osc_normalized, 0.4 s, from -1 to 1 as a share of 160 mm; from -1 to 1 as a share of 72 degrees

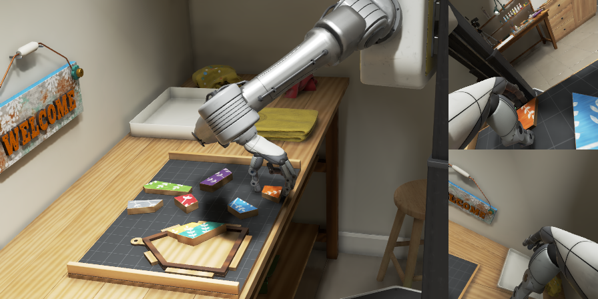R 587 62 500, 0 0 -100, 100 0 0, 104, tips 9 -10 133, 25 112 135, 7 113 135, -11 113 131. L 307 270 34, 0 -1 -100, 96 27 0, 60, tips 12 -13 134, 26 -89 135, 7 -89 136, -11 -44 71. Camera -435 1804 890, 46 -80 -40, -88 -47 -6

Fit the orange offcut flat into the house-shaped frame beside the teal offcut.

[0.000, 0.000, 0.000, 0.000, 0.000, 0.000, -1.00, 0.000, 0.000, 0.000, 0.000, 0.000, 0.000, 0.000, 0.000, 0.000, 0.000, 0.000, 0.000, 0.001, 0.001, -0.005, 0.000, 0.000, 0.000, -0.07, 0.001, -0.013, 0.000, 0.000, 0.025, 0.000, 0.000, 0.026, 0.000, 0.000, 0.000, 0.000]
